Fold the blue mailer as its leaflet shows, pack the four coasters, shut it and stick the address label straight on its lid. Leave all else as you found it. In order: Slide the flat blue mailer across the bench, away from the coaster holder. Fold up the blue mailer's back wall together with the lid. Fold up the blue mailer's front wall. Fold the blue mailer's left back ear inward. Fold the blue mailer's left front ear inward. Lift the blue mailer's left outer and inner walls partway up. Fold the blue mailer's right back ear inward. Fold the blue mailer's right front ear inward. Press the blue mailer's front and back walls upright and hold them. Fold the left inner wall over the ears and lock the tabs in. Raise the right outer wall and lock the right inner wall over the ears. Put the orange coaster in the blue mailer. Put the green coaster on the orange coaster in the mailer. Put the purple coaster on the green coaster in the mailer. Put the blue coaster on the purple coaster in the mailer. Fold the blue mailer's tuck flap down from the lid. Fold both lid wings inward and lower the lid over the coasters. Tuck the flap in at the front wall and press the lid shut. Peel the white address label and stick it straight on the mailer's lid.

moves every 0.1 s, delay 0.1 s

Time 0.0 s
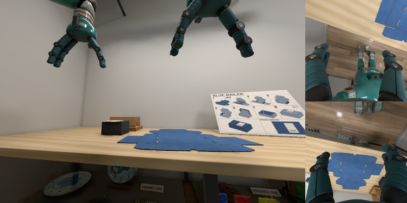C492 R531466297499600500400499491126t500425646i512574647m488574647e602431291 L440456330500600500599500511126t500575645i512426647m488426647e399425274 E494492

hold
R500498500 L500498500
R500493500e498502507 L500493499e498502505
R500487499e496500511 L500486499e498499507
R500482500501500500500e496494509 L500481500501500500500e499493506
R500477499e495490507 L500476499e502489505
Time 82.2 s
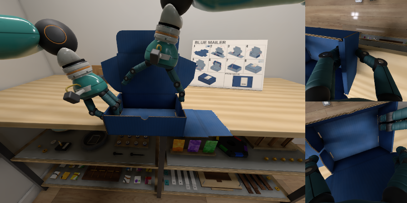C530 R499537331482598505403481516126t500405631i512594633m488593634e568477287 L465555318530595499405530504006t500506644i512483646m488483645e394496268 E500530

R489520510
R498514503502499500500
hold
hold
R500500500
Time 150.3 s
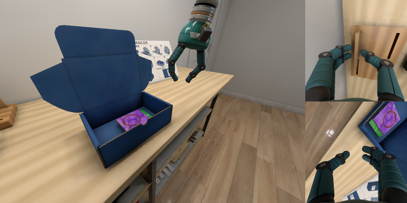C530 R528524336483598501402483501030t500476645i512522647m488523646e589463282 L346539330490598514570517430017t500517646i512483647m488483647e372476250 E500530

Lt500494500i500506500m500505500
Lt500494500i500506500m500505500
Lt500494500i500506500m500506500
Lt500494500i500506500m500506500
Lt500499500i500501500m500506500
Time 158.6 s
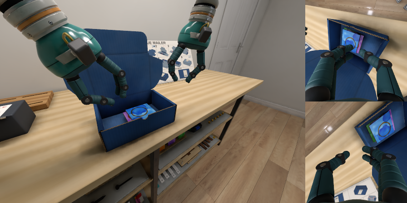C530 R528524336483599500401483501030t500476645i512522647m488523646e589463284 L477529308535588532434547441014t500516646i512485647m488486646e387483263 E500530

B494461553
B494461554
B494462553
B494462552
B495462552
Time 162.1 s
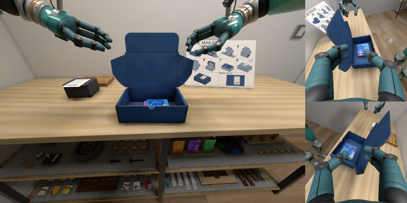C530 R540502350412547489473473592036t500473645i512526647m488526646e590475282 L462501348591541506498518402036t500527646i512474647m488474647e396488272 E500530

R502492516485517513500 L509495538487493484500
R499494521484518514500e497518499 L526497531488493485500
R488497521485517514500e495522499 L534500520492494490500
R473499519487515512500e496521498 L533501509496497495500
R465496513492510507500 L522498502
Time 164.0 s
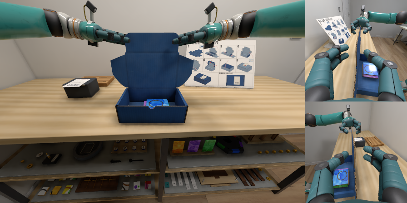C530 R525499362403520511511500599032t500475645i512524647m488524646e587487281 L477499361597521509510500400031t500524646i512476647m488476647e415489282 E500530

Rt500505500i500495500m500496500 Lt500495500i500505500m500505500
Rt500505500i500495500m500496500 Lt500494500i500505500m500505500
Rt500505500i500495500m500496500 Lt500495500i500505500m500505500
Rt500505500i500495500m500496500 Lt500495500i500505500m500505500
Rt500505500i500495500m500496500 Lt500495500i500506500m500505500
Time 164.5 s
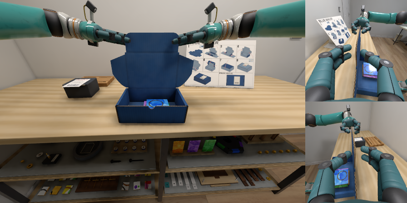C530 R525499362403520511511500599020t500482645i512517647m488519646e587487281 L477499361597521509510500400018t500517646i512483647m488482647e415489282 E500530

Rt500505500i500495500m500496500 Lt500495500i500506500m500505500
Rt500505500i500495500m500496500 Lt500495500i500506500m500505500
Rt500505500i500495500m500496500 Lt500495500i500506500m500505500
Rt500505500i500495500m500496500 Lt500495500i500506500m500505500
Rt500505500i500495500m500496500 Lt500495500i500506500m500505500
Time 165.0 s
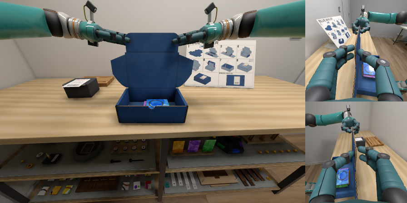C530 R525499362403520511511500599007t500488646i512510647m488514646e587487281 L477499361597521509510500400003t500510646i512490647m488489647e415489282 E500530

Rt500499500i500495500m500496500 Lt500495500i500501499m500505500
Rt500498500i500495500m500496500 Lt500500499m500505500
Ri500499499m500496500 Lt500495498i500506498m500503499
Ri500500499m500496500 Lt500489495i500511496m500506497
Rm500495500 Lt500483491i500515494m500510494
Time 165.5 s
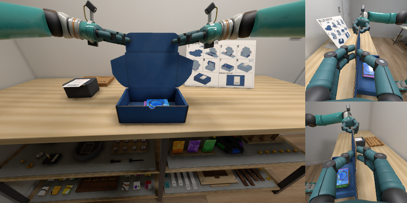C530 R525499362403520511511500599004t500487646i512508647m488508646e587487281 L477499361597521509509500400000t500508646i512492647m488493647e415489282 E500530

Rt500502499i500498499m500500499 Lt500483491
Rt500508497i500493498m500496498 Li500514494m500510495
Rt500514494i500489496m500493496
Rt500516492i500487494m500490495
Rt500514493i500487494m500491496
R500502494507500500500t500514493m500491496 L500501494508500501500
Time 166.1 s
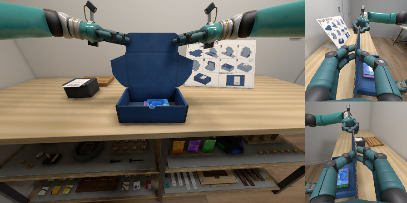C530 R525499362403521511511500599000t500491645i512506646m488505645e587487281 L477499361597521509510500400000t500507645i512492647m488493646e415489282 E500530

R501503483518499500500i500487494e528525482 L499503483519501501500e471519482
R501504478525499500500e530530477 L499504478525501500500e468524477
R501506481528499500500 L499506481527501500500e477524479
R501508488528499499500 L499507488528501501500e487521483
R501509492528499499500 L499509493528501501500e492519487
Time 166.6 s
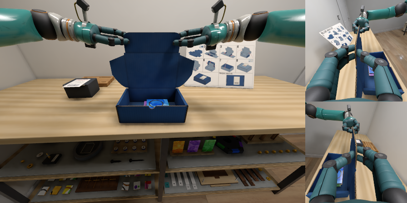C529 R525499354403516516510463592000t500491644i512507647m488505645e599499272 L477500353598516515508537407000t500507645i512492647m488493646e403500273 E500530

R501510493528499499500 L499510494528501501500
R501511493528499499500t500513494i500485493 L499511494528501501500
R501512494528499499500 L499511496529500502500
R501512495528499499500 L498510497529500502500
R501511496528500498500t500512494m500488495 L498510497528500501500
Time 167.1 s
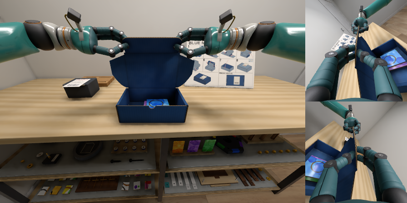C530 R524502350402507521507419558000t500492644i512507647m488507646e599509266 L477503349598508519505582442000t500507645i512493647m488493646e402510267 E500530

R501512496528500498500 L499510498528500501500
R502512497528500498500e494514493 L499510498528500502500
R502512498528500499500e493512494 L498510499528500502500
R501513500528500499500 L499510500528500501500
R502514500528500498500 L499510501528499501500e509510497
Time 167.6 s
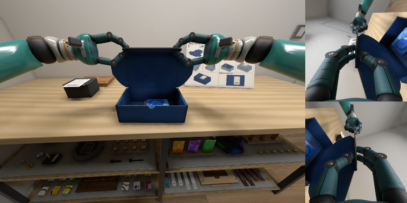C530 R524506348402499522504401515000t500492645i512507647m488506646e595517262 L477508348598500520503599485000t500507645i512493647m488493646e407518263 E500530

R502513501528500498500 L498510502528499502500e509508499
R501513502528501498500 L498509502528499502500e511506501
R502513503528501498500 L499509503528499501500e512505502
R502513504527501498500 L499508504528499501500
R501508503511501499500 L499503502512500501500
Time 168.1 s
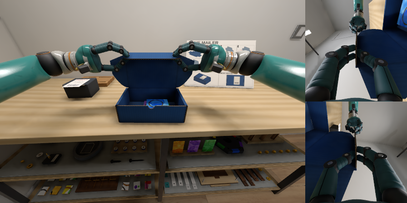C530 R524511349402491520501407463000t500492645i512507647m488506646e588521263 L477513348598492518501593536000t500508645i512493647m488493646e413521264 E500530

R502499499487500500500 L498494499487500499500
R502493497471499501500 L498488497471500498500
R501492498465499501500 L498487498465500498500
R501492500464500501500e518488500 L499487500464501498500
R502492501464500501500e518485502 L499487501465500498500
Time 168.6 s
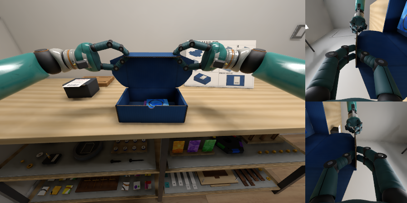C530 R524508348402497522503400502000t500491645i512506647m488506646e594518262 L477509348598498520503600497000t500508645i512493647m488493646e408519263 E500530

R502492502464500501500e515483504 L499488502465500499500
R501492503464500501500e511482506 L499488503464500499500
R501494503473500501500e507485505 L499491503473500499500
R502499502487500500500 L499496502487499499500
hold
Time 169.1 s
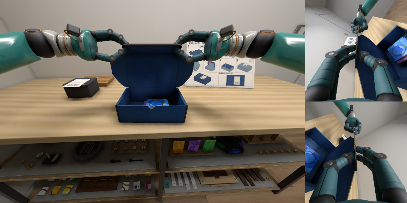C530 R524504349402505521506413549000t500491645i512506646m488506646e599510265 L477504349598506519504587451000t500508645i512493647m488493646e403512265 E500530

R501502500
R500500500500500500500
hold
hold
hold
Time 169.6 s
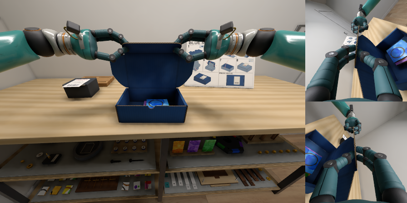C530 R524503349402506521506413549000t500491645i512506646m488506646e599510265 L477504349598506520505587450000t500508645i512493647m488493646e403512265 E500530

hold
R500500500
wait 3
Rt500508496i500491496m500492496 Lt500489495i500508497m500508497
Rt500502499i500498499m500498499 Lt500497499i500502499m500502499
Rt500499500i500501500m500501500 Lt500501500i500499500m500499500
Rt500498500i500503500m500503500 Lt500502500i500498500m500498500
Rt500497500i500504500m500504500 Lt500503500i500497500m500497500
Rt500495500i500507500m500506500 Lt500505500i500494500m500495500
Rt500486500i500515500m500515500 Lt500513500i500486500m500487500
Rt500489500i500514500m500514501 Lt500513500i500487500m500487500
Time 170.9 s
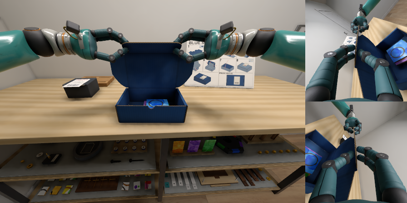C530 R524503349402506521506413549009t500486645i512511647m488511646e599510265 L477504349598506520505587450007t500513646i512488647m488488647e403512265 E500530

Rt500492500
Rt500497500
hold
Li500499499
R506500500498500500500 L494499501498501500500
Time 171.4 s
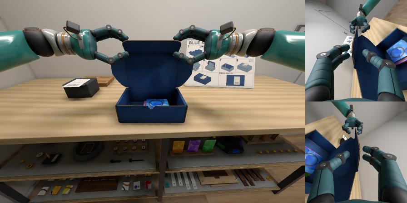C530 R524503349402506521506413550031t500475645i512524647m488523647e599510265 L477504349598506520505586450031t500525646i512477647m488476647e403512265 E500530

R524500502494501500500 L477498503494501500500
R539499504488501500500 L463497506488500499500
R537499505481501501500 L465497507481500499500
R528498506477501501500 L473497507477499500500
R522500506475502499500 L479499506475498501500
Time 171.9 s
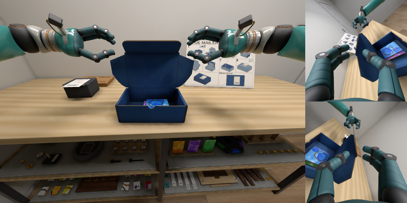C530 R541503351403511521508433573032t500475645i512524647m488523647e604504265 L461503352598512518506567426031t500525646i512476646m488476647e399505267 E500530

R517501505475504497500 L483501505475497503500
R513503505476505494500e511480502 L487503505476495506500
R511505505477507492500e511479502 L490506505477493508500e489480501
R508508504478508490500e509480501 L493508504478492510500
R505508503479508489500e506479502 L494507504479492512500
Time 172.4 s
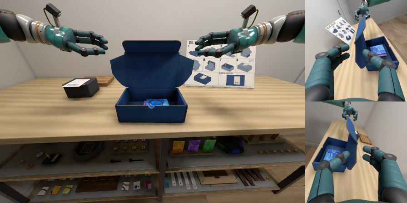C530 R547505354407530523512465593032t500475645i512524647m488523647e609494266 L455505354593530520509534406031t500525646i512476646m488476647e394495269 E500530

R504510503479509488500 L496510504480492513500
R504510504479509487500 L497511504480491513500
R504511504479509487500 L497511504480491513500
R504509504482508488500 L496508503483492512500
R502505502490505493500 L498505502490495507500
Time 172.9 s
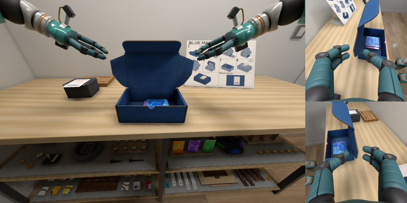C530 R550511356422559520525499597032t500475645i512524647m488523647e608484270 L452512356579559518521501402031t500525646i512476646m488476647e395485272 E500530

hold
hold
hold
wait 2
L501500500
R499500500
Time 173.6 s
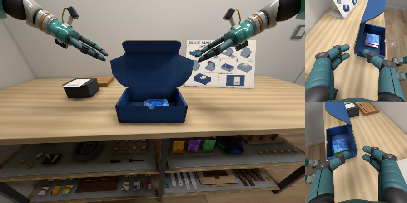C530 R550512355422559520525500597032t500475645i512524647m488523647e608483270 L452512356578560518522500402031t500525646i512476646m488476647e395484273 E500530

hold
hold
R491506500500499501500 L509507499500501499500
R483513500500499502500 L517513499500501498500
R480517502 L520517502
R481514503 L519513504
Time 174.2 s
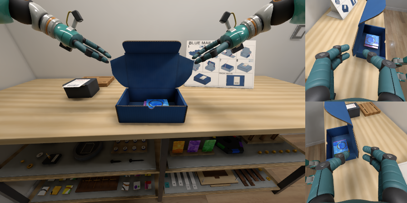C530 R545515356421558519524500597032t500475645i512524647m488523647e605486272 L457516356579558517521500402031t500525646i512476646m488476647e398487274 E500530

R488509502 L513508502
hold
hold
hold
hold
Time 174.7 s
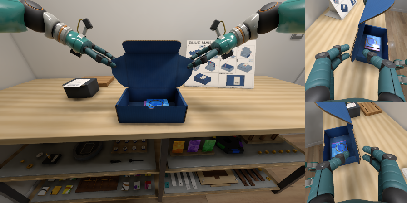C530 R541518356421558520524500597032t500475645i512524647m488523647e604487272 L461519357579558517521500402031t500525646i512476646m488476647e399488274 E500530

hold
L499500501
R501500501
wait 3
Rt500505500i500495500m500495500 Lt500494499i500504500m500505500
hold
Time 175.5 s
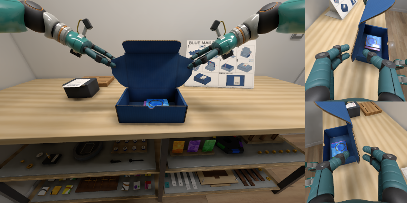C530 R541518357421558520524500597031t500475645i512524647m488523647e603487272 L461519357579558517521500402031t500524646i512476646m488476647e400488275 E500530

Ri500495500m500495500 Lt500494500i500504500m500505500
Rt500505500i500495500m500495500 Lt500495500i500504500m500505500
Rt500504500i500495500m500495500 Lt500496500i500504500m500505500
Rt500504500i500495500m500495500 Lt500495500i500504500m500505500
Rt500504500i500495500m500495500 Lt500495500i500504500m500505500
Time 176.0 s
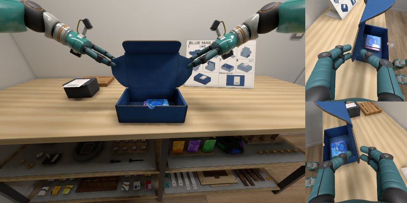C530 R541518357421558520524500597016t500483645i512516647m488516647e603487272 L461519357579558517521500402016t500516645i512482646m488484647e400488275 E500530

Rt500504500i500495500m500495500 Lt500495500i500504500m500505500
Rt500504500i500495500m500494500 Lt500495500i500504500m500501500
Rt500504500i500495500m500494500 Lt500495500i500504500
Rt500504500i500495500m500494500 Lt500495500i500504500
Rt500504500i500495500m500500499 Lt500496500i500504500
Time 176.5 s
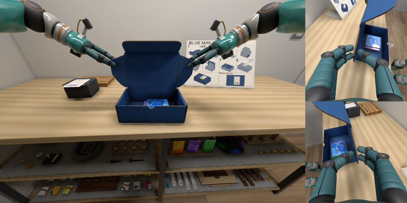C530 R541518357421558520524500597004t500488645i512509647m488509647e603487272 L461519357579558517521500402005t500509645i512488646m488487647e400488274 E500530

Rt500504500i500495500m500501499 Lt500497500i500504500
Rt500502499i500498499m500496498 Lt500499500i500505500
Rt500506497i500495497m500491497 Lt500497499i500502499m500503499
Rt500509495i500492496m500487496 Lt500493496i500505497m500507497
Rt500510495i500492496 Lt500488494i500508496m500510496
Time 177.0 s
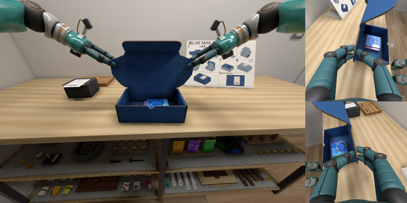C530 R541518357421558520524500597000t500491645i512506646m488508647e603487272 L461519357580558517521500402000t500506646i512490647m488488646e400488274 E500530

Rt500511495
R499500497500504498500 L500500497500495502500m500508497
R498501491498512495500 L501501491498488505500
R496501486497518492500e529485483 L503501486497483507500
R494501485497519492500e525479485 L505501485497481508500t500490495
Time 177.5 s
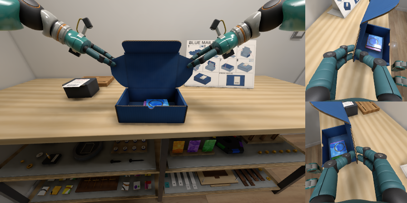C530 R541518354429564530539500592000t500491645i512505646m488508647e611484268 L461519354572564527535500406000t500505645i512491646m488487646e392487270 E500530

R492501486496519494500 L508501486496480506500
R489501488496520495500 L510501488496480505500m500511496
R487501488497521497500 L512501488497480503500
R485501488498521498500 L514501488497480502500
R484502490498520499500 L515502489498479501500
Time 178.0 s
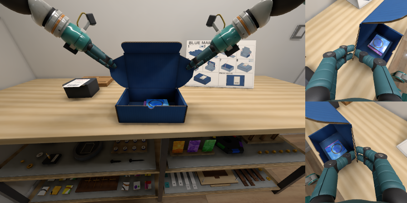C530 R538518348448570548567500574000t500492645i512507646m488508647e617473264 L464519349554570546564501424000t500504644i512490646m488487647e385478265 E500530

R483502492499520500500 L516503492500479500500t500492496i500510496m500509496
R483502494501521501500 L517503493501480499500
R482503495502521501500 L518504494501480499500
R482504496502521501500 L518504496501479499500e519512514
R482504498502521501500 L518505497502479498500i500511497m500506498e523513516
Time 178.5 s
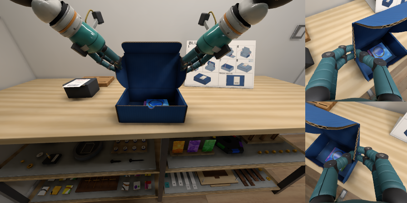C529 R531519345469569566590500543000t500491645i512509646m488506647e612476269 L471519345533569564589501454000t500504644i512487646m488490646e390481269 E500530

R485507494505516502500 L514508494505484498500
R491513486508506503500t500510495m500493497e496532497 L508514486508493497500
R495518481511500503500e506542486 L503519482511499497500e494537484
R496521481512499503500e506548481 L502522482512501496500e494548478
R496523483512499504500e504549477 L502524485512501496500e496550473
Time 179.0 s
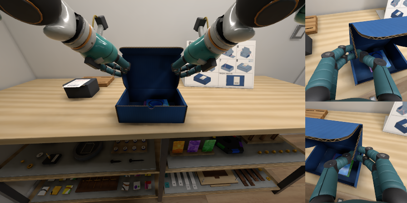C529 R527524337479554582597500526000t500491645i512511646m488505647e610493266 L475524337525554581596500471000t500505645i512487646m488490646e390497265 E500530

R497524485512498504500e504548472 L501525487512502496500e497547469
R498523488512496504500e504545467 L501524488512504496500e497545464
R499526490512495504500e504544462 L500526490511505496500e498544460
R503524492510493504500e507535461 L497525493510507497500t500490495m500504499e496533460
R507521495507488503500e514519463 L492521496508512498500e489517464
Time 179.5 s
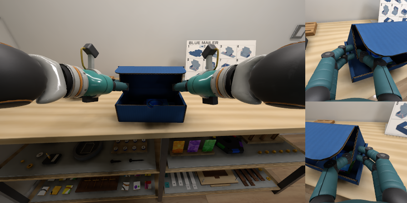C530 R527535330469533589595501532000t500491645i512510646m488506647e613516248 L474535330534533588593499464000t500505645i512487646m488490646e388519246 E500530

R507514498505488501500i500486495m500492496e514506474 L492514498505511499500e488504475
R504508499e507501488 L495508500501506499500i500513496m500505498e494500489
Ri500489496e502500497
hold
hold
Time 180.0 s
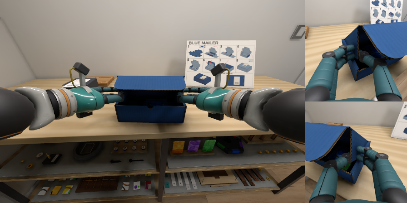C530 R529538329460528587591500542000t500490645i512508646m488507647e616518241 L473538329544528585589500455000t500507646i512489646m488490646e385520239 E500530

R500500500500500500500
hold
Lt500488494i500510497
hold
R500500500500500500500
hold
